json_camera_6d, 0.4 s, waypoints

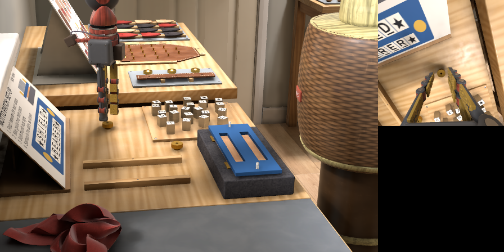R -200 -40 1520, -1 93 36, 15 -36 92, 38. Camera 555, 1 -93 -36
{"arm": {"position": [-0.200, -0.040, 1.520], "rotation": [-0.988, -0.066, 0.136, 0.151, -0.358, 0.921], "gripper": 0.038}}

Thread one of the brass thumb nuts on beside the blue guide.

{"arm": {"position": [-0.197, -0.019, 1.528], "rotation": [-0.988, -0.066, 0.137, 0.152, -0.358, 0.921], "gripper": 0.038}}
